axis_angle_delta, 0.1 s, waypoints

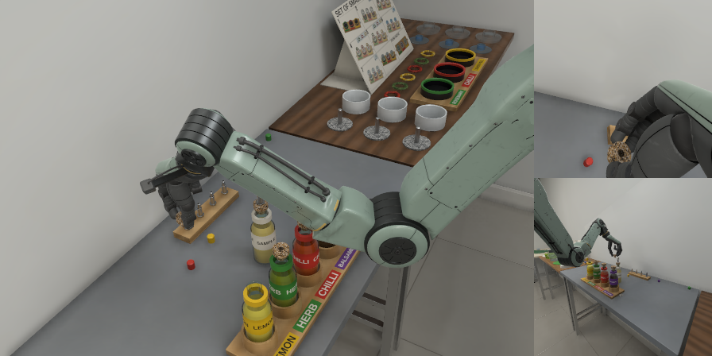R 616 274 186, 1 0 -100, 95 -31 1, 21, tips 19 35 148, 31 75 150, 8 76 150, -13 52 68. Base. Camera -27 702 810, 56 -58 -59, -75 -66 -6

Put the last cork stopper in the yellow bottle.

position: -7.0 0.7 2.7; rotation: -0.01 0.03 1.00 13.8; gripper: 0.6; thumb: 0.2 1.7 -0.4; index: -0.1 -0.9 -0.2; middle: 0.0 -0.8 -0.3; ring: 0.0 0.0 0.0
base: 0.0 0.0 0.0
